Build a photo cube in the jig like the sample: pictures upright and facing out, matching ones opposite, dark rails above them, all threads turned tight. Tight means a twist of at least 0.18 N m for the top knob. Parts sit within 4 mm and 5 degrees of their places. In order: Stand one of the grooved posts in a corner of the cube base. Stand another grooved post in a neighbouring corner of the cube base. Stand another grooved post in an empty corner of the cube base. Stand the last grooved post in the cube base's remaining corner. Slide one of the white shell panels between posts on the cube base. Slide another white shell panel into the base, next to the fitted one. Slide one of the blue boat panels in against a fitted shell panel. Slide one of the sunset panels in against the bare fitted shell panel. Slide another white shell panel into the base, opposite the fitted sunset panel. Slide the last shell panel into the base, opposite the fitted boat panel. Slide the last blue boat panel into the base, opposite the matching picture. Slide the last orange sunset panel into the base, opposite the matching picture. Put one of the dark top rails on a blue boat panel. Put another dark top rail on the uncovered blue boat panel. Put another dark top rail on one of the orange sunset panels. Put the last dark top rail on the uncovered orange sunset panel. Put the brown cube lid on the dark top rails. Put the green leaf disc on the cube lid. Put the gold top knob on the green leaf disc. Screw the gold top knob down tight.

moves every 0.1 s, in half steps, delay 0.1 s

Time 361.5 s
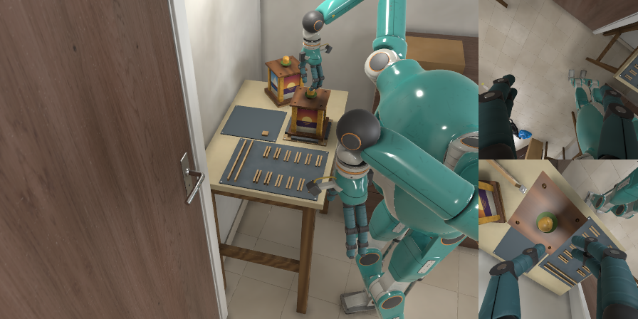C541 R552712597500600500548500412040t500471645i512528647m488528647e619630621 L543670396500600500483500598126t500575645i512426647m488426647e604646368

R471488425e430524524
R471488427e422534524
R474488434500500500500
R477490447
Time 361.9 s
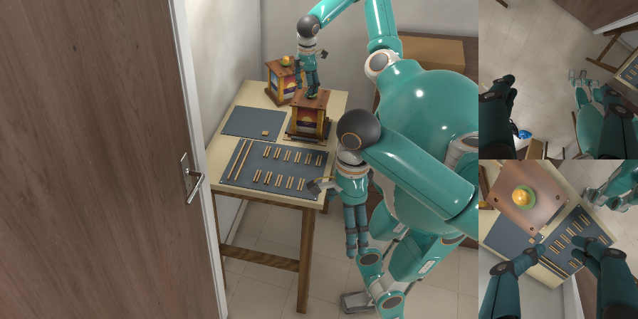C541 R546709581500600500548500412040t500471645i512528647m488528647e605635626 L543670396500600500483500598126t500575645i512426647m488426647e604646368

R486494467
R495498485
hold
hold
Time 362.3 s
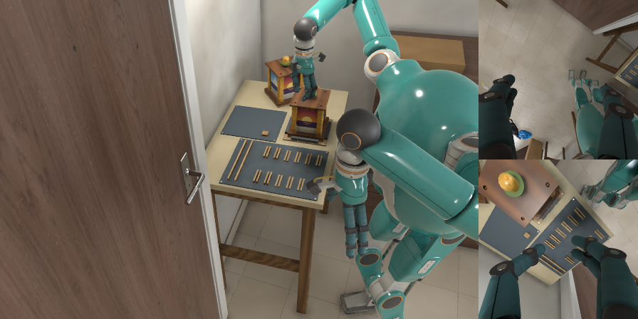C541 R543708575500600500548500412040t500471645i512528647m488528647e594641629 L543670396500600500483500598126t500575645i512426647m488426647e604645368

hold
hold
hold
hold
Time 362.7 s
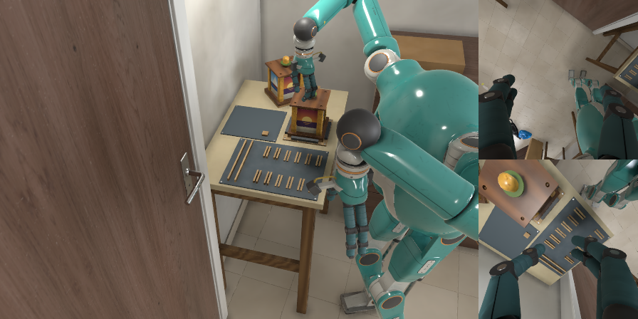C541 R543708575500600500548500412040t500471645i512528647m488528647e594641629 L543670396500600500483500598126t500575645i512426647m488426647e604645368

hold
hold
hold
hold
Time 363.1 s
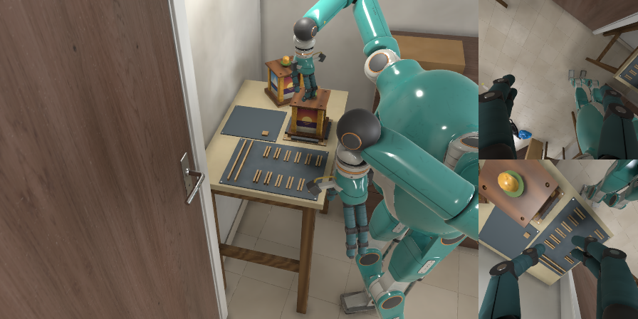C541 R543708575500600500548500412040t500471645i512528647m488528647e594641629 L543670396500600500483500598126t500575645i512426647m488426647e604646368

done
